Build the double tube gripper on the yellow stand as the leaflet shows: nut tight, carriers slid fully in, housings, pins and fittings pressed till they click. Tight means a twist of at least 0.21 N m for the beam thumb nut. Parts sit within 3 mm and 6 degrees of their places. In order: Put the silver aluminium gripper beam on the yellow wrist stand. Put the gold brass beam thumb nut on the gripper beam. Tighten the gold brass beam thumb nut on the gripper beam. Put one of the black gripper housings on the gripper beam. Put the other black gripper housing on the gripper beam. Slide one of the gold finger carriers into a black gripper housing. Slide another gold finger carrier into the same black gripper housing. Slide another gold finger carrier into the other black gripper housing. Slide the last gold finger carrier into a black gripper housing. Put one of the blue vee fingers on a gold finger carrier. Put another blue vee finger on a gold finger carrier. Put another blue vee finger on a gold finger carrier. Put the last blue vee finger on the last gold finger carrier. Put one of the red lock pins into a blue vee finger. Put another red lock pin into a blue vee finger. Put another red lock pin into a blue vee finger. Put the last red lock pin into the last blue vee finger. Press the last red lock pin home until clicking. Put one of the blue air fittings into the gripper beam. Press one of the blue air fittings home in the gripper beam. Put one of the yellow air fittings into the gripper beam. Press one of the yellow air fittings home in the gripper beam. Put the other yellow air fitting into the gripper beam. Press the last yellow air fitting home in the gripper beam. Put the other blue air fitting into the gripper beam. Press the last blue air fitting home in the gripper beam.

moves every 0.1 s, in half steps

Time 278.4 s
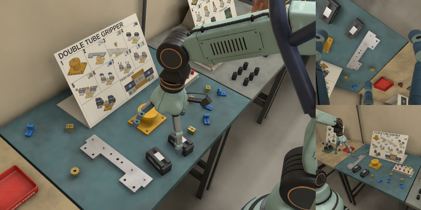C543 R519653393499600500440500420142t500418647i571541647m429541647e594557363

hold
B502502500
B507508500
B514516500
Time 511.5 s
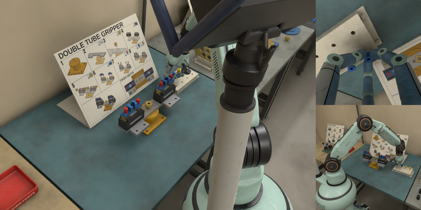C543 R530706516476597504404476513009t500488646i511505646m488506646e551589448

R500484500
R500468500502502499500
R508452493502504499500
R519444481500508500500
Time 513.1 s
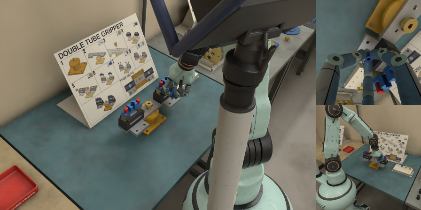C543 R530689469484598513422479559009t500488646i511506647m488506646e552561406

R483516499500502500500
R496504499
hold
R500500500
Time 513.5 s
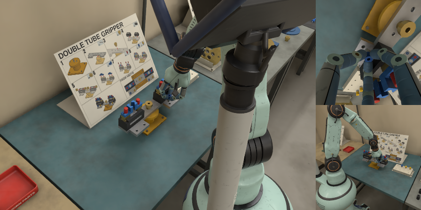C543 R528691469484598514423479560009t500488646i511506647m488506646e551562407

hold
R504502499
R506504498498502501500i486495492m515493491
R505504496
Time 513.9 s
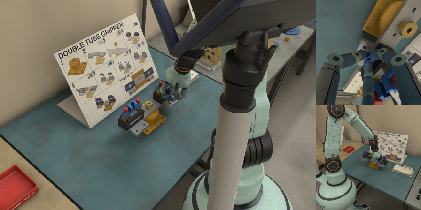C543 R529691469484598513423480560009t500488646i510506647m488506646e551562408

R505506496
R504508499
R502510499
R500510500
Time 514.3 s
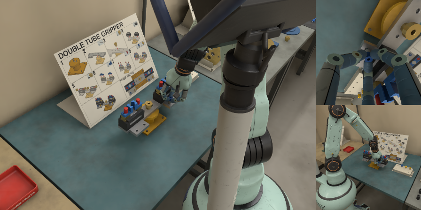C543 R529693468484598513423480561009t500488646i510506646m488506646e551562409

R500510500
R500510500
R500510500
hold
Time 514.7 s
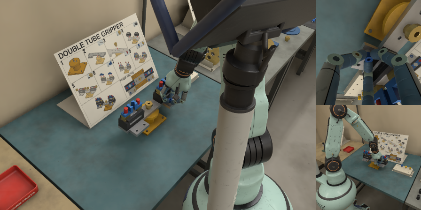C543 R529695468484598513423480561009t500488646i510506646m488506646e550563411

R500502500
hold
hold
Rt500504498i493497497m508496497
R500500500t500499500i499500500m501500500
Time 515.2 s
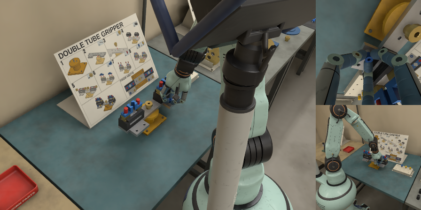C543 R529695468484598513423480561010t500488646i511507647m488507647e550563411

Rt500498500i502501500m498501500
R500500500t500496500i503502500m497502500
R500496500t500499499i501500499m499500499
R500492500t500498500i502501500m498501500
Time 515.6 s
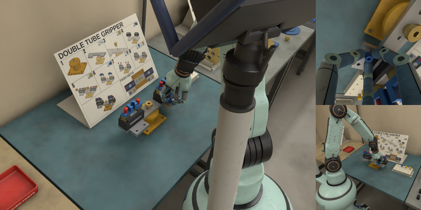C543 R529695468484598513423480561015t500485645i513508646m485508646e550563410

R500490500t500498501i503501500m499501500
R500490500t500497501
R499490503i502501500
R499488503t500498500
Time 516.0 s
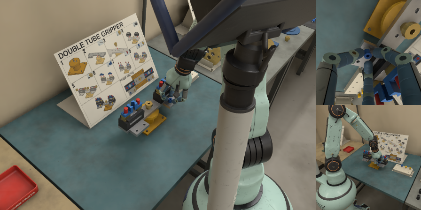C543 R529692469484598513423480561020t500483646i516509647m484509647e551562409

R498488501
R498490501
R498494501t500504500i496497500m504498500
hold
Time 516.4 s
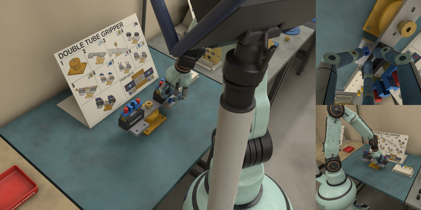C543 R529691469484598513423480561017t500484646i514508647m486508647e551562407

Rt500504500i496497500m504497500
R500502500t500504500i495498500m505497500
R500504500t500504500i495498500m505497500
R500504500t500504500i495498500m505497500
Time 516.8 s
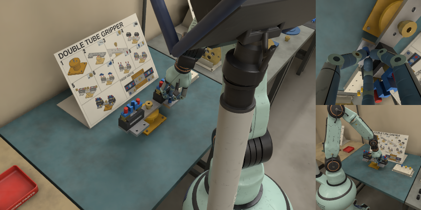C543 R529691469484598513423480561005t500489646i509505647m491505647e551562407

Rt500504501i495497500m505497500
R500502500t500504501i495497500m505497500
R500504500t500505500
R500508500t500504498i495497497m505497497
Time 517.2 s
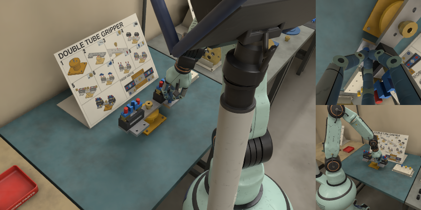C543 R529691469484598513423480561000t500492648i507504648m493504649e551562408

R498512501t500506496i490494494m510495494
R498516501t500510494i486491490m515491490
R498518501t500511494i485491489m517490488
R496520501
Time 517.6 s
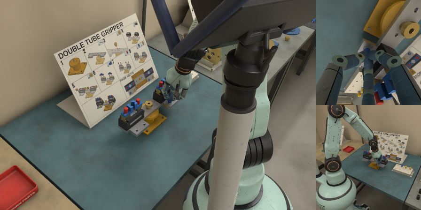C543 R529692469484598513423479561000t500493646i506504648m493505648e551562408

R496524501t500510495
R499500503m517490489
R497500503
hold
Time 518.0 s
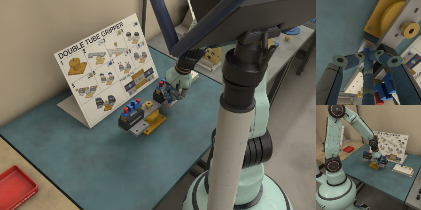C543 R529692469485598513423480561000t500493646i506504647m493504648e551562408

hold
hold
hold
R496494501m516490489
R499484503t500507496i489493493m512493492
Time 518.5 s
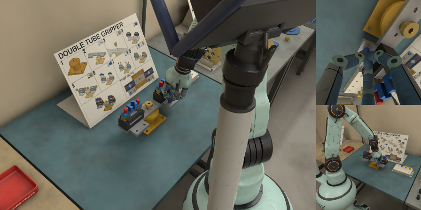C543 R529691469484598513423480561000t500492647i505503646m494503647e551562408

R512466511t500496499i503502498m499501497
R530456522501500502500t500488500i511507500m490507499
R546462552i511507501m489507500
R557476580501500502500t500492501
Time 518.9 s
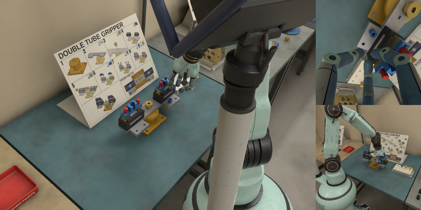C543 R536683477483598513423479561018t500482646i514509646m485508646e554561406

R558494597
R556506604503500501500i502501500
R550516604
R546522605
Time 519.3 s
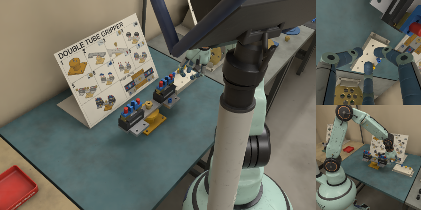C543 R548685499482597513424478561024t500480647i517510647m483510647e557567421

R539528607503500501500
R533532609
R525536610504500501500
R515540606
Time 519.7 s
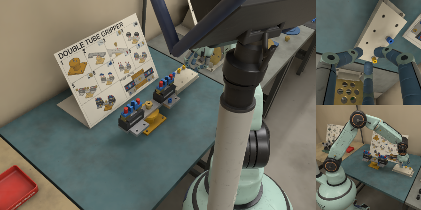C543 R555692523481597514424476560024t500480647i517510647m482510647e560579440

R496542600
R476542590503500501500
R466532563
R465520534
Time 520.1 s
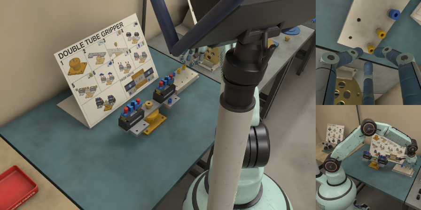C543 R550699539480597514424476560024t500480647i517510647m482510647e561594454

R475510512
hold
hold
R500500500
R500502500
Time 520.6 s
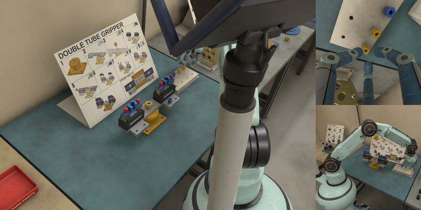C543 R548700540480597515424475560024t500480647i517510647m482510647e559596455

R502514499
R504526499
R504530499
R502526499
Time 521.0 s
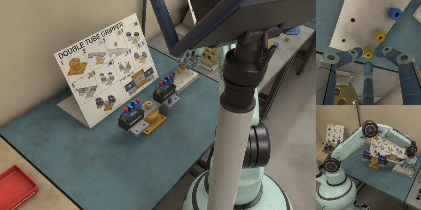C543 R549705540480597515424475560024t500480647i517510647m482510647e559598456

R500516500
hold
hold
Rt500506500i496497500m505497500
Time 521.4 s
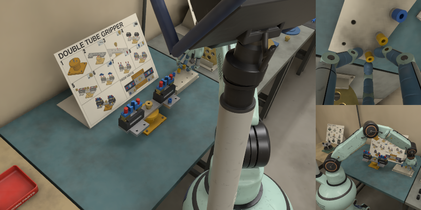C543 R549707540480597515424475560024t500481647i517510647m483510647e559599457

hold
Rt500506500i495497500
Rt500506500i495497500m505497500
Rt500505500i495497500m505497500
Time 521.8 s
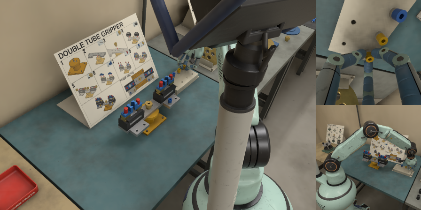C543 R549707540480597515424475560012t500488647i513507648m487507647e559599457

Rt500502499i498499499m502499499
Rt500505496i492496495m507496495
Rt500509495i487493492m512493492
Rt500511494i485492491m514492491
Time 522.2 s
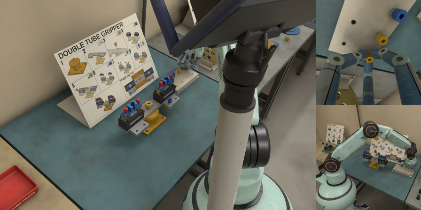C543 R549707540480597515424475560009t500488646i512507647m488506646e559599457

Ri486492492
hold
hold
R500484500
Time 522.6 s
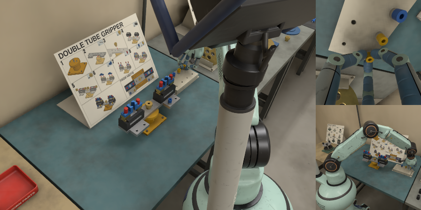C543 R549707539480597515424475560009t500489646i512506647m489506646e559599457

R501470497
R512466477
R522468451
R521468420
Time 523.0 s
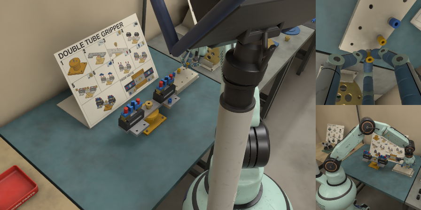C543 R552699532480597516424475560009t500489646i512506646m489506646e560592452

R513470397499500498500
R506472387
R501474384497500499500
R494478384495500497500m513494493
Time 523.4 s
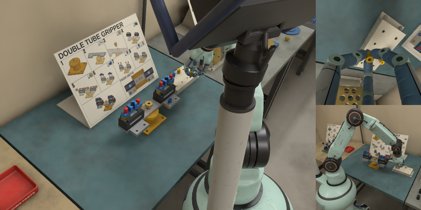C543 R553693508481597516424476560009t500489646i512506646m489506646e559576436

R487480387
R476482386
R467486391497500497500
R451494405
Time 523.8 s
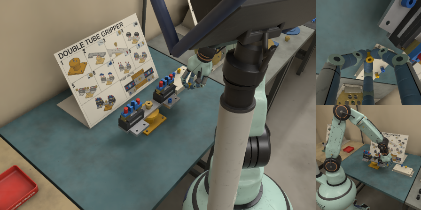C543 R547690484484597515423478560009t500489646i512506647m489506646e557565418

R436502426
R440508458
R453508486
R474506498
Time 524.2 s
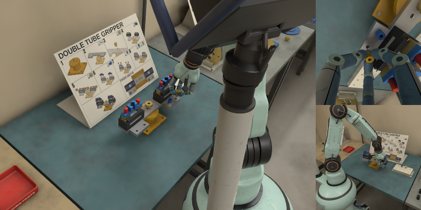C543 R537691476484598514423478560009t500489646i512506647m489506646e553563412

R492502501498498501500
hold
hold
R500502500497500499500
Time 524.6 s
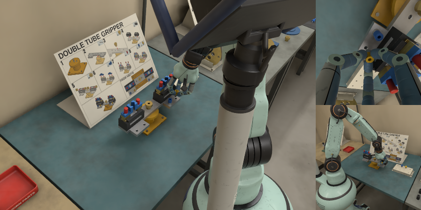C543 R536691476484598513423479560009t500489646i512506647m489506646e553563412

R503506501493500498500
R503508501493500498500
R503510501
R500510500
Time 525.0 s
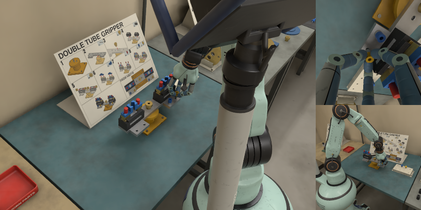C543 R536693476485598510422482561009t500489646i512506647m489506646e552564415

R500510500
R500512500
R500512500
R500508500
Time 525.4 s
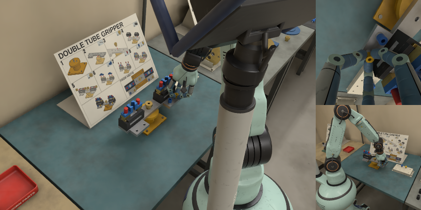C543 R536696476485598510422482561009t500489646i512506646m489507646e552565417

Ri485492491
hold
R500502500
hold
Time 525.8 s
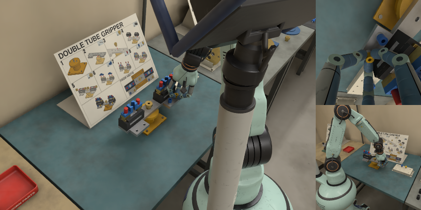C543 R536696476485598510423482561009t500489646i512506646m489507646e552565417

Rt500505498i492496496m507497497
R500500500t500500501i500500501m501500500
R500498500t500498500i502501500m498501500
Rt500496500i503502500m497502500
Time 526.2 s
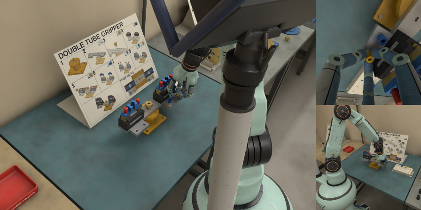C543 R536695476485598510423482561013t500487647i513507647m487508647e552565417

R500496500t500499499i500500499m500500499
R500492500t500498500i501501500m499501500
R500490500t500497500i502501500m498501500
R498490501t500496500
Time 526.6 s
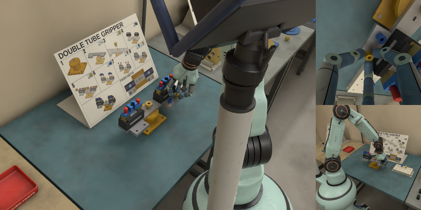C543 R536694476485598510423482561018t500484646i515508647m485509646e552565416

R498488501
R498488501
R499488503
R499488503
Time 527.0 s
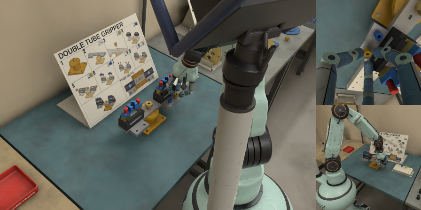C543 R536691477485598510423482561020t500482646i516509647m485509646e552564414

R499492503t500504500i495498500m504498500
R498498501
R500502500t500504500i495497500m504498500
R500504500t500504500i495497499m504497500
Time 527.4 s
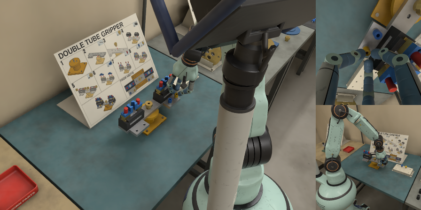C543 R536691477485598510423482561011t500486646i511507647m488507646e552564413

Rt500504500i495497499m504497500
R500502500t500504500i495497500m504497500
R500502500t500504500m504498500
R500504500t500504500i496498500m504498500
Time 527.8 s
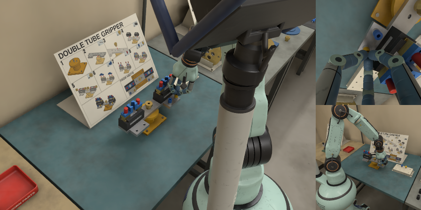C543 R535691477485598510423482561001t500491647i507504647m492504647e552564414

R500504500t500505500m505497500
R500506500t500502500i498499499m502499499
R500510500t500504498i493496496m506496496
R498514501t500507496i489493493m511494493
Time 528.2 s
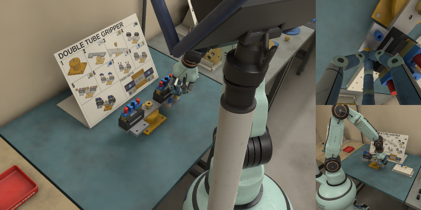C543 R536692477485598510423482561000t500493646i507505648m493505647e552564414

R498516501t500510494i484490489m515491489
R498520501m515491490
R499524503500500500500
R499500503m515490490
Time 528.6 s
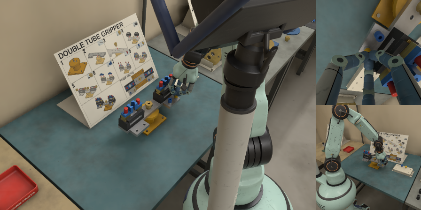C543 R536692477485598510423482560000t500494645i507505647m493505647e552564415

hold
hold
hold
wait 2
R498494501
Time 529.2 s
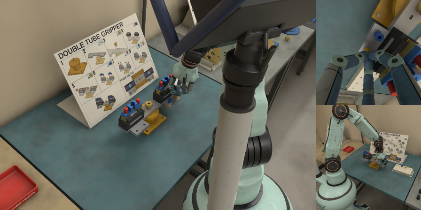C543 R536692477485598510423482561000t500493646i507504647m493504647e552564414

R501484502t500507496i488493492m511493492
R511464509t500496499i501500497m499501497
R526456521t500488500i511506500m490506500
R541462550503500501500t500488501i511507501m489507501
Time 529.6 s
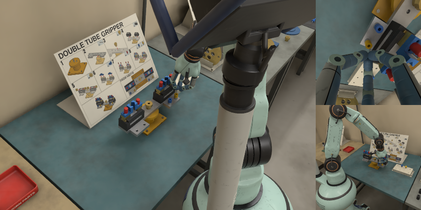C543 R537687478485598510423482561001t500491645i507504646m493504645e554563411

R550478577
R549496595503500501500m496503501
R543514602503500503500i502501500
R533526603
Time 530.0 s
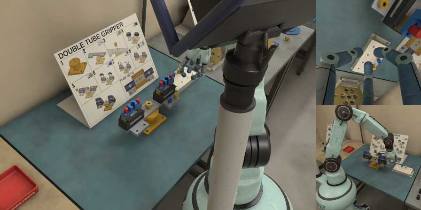C543 R548684498483598512423479560023t500480647i517510647m483510647e557568423

R525534605504500501500
R514540603505500503500
R501546601505500503500
R481548590
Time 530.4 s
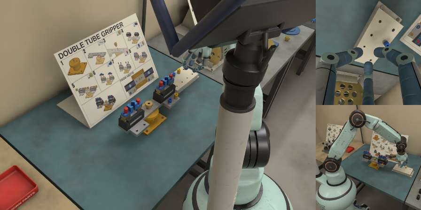C543 R552692520481597513423477559024t500480647i517510647m483510647e559580441

R461546575504500501500
R454534548
R459520522
R475508506
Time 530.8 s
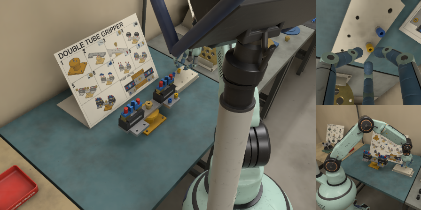C543 R545699531481597514423477559024t500480647i517510647m483510647e556590450

hold
R498500501
hold
R500504500
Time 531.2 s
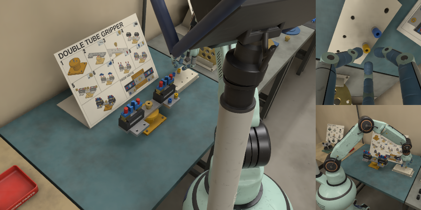C543 R542700532481597515423476559024t500480647i517510647m483510647e556590450

R500514500501502502500
R500526500
R500532500
R500530500
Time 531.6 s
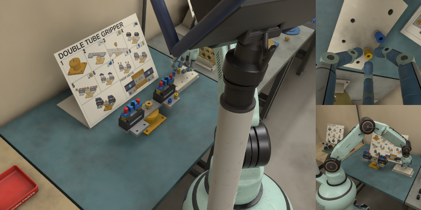C543 R542706532480597515424475560024t500480647i517510647m483510647e556592452

R500516500
R500504500
hold
Rt500505500i496497500m504497500
hold
